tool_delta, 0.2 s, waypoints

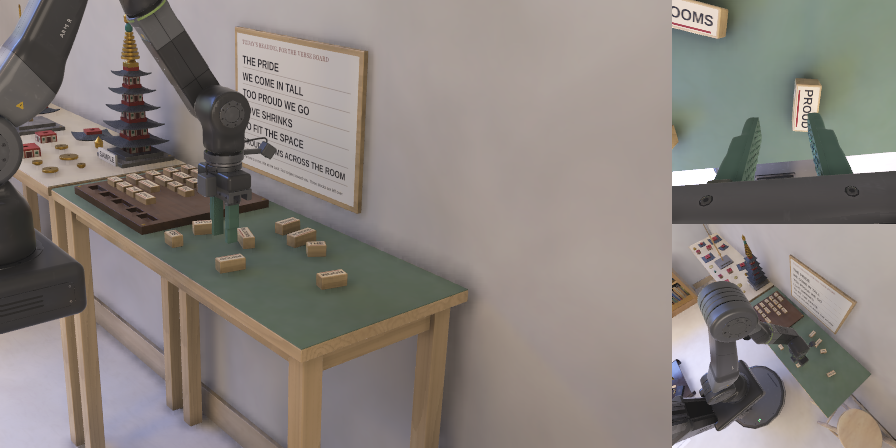R -186 518 1385, -1 100 0, 62 1 -79, 38. Base. Camera 1324, 1 34 94, 100 -3 0

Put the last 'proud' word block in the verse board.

R500518505499501513500 B500500500
